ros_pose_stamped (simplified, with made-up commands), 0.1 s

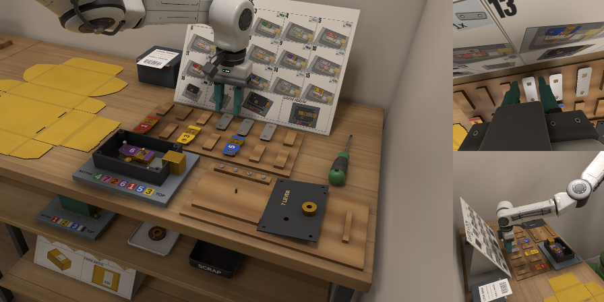R 910 19 893, 0 0 -100, 7 -100 0, 38. Base. Camera 155 -299 1368, 74 31 -60, 41 -91 4
pose: {position: {x: 0.9105, y: 0.0193, z: 0.8926}, orientation: {x: 0.999, y: 0.033, z: -0.001, w: 0.001}}
gripper: {position: 0.0378}
base: {forward: 0.0000, left: 0.0000, turn_left: 0.000}

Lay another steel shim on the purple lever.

pose: {position: {x: 0.9106, y: 0.0194, z: 0.8852}, orientation: {x: 0.999, y: 0.033, z: -0.001, w: 0.000}}
